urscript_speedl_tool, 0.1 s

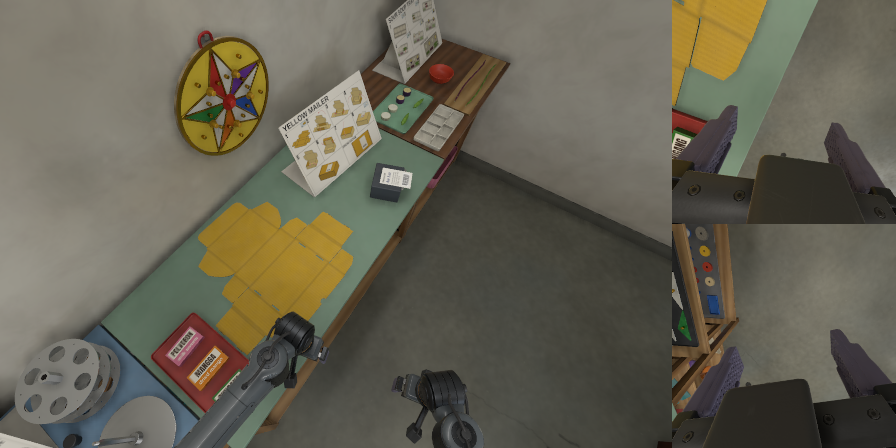R 199 917 40, -4 100 2, 93 4 -35, 94. L -80 916 144, 4 100 -1, 93 -4 -35, 94. Base. Head 21 60. Camera 1041, 0 86 50, 100 0 0

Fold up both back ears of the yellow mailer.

speedl(in_tool([0.000, 0.000, 0.000, 0.00, 0.00, 0.00]), a=5) # right
rq_move(0) # right
speedl(in_tool([0.000, 0.000, 0.000, 0.00, 0.00, 0.00]), a=5) # left
rq_move(0) # left
set_base([0.203, -0.084, 0.52])
set_head([0.00, 0.00])
